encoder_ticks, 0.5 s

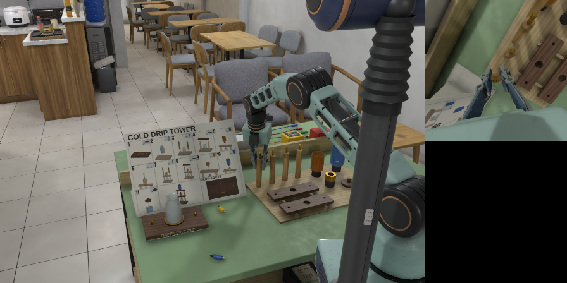R joints -35 56 -14 64 1 51 48, 658 272 109, 23 -9 -97, -35 -94 0, 21. Torso joints 330. Base. Camera -659 359 805, 91 6 -41, 6 -100 -2
1646,2684,1884,2779,2064,2630,2592,21,330,0,0,2048

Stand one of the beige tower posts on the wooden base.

1646,2658,1882,2765,2061,2668,2587,11,330,0,0,2048
